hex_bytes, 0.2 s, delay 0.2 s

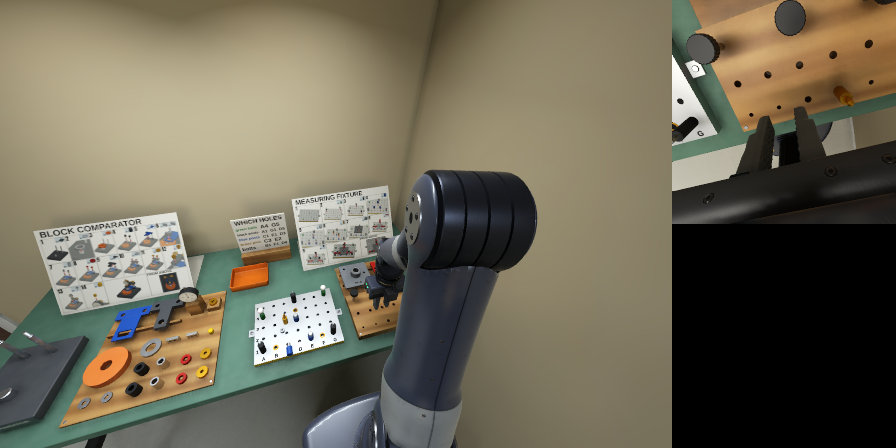R 140 620 396, -1 100 0, 97 1 26, 24. Base. Camera 706, 0 61 79, 100 0 0

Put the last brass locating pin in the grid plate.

7B891986C800800800C89800800800
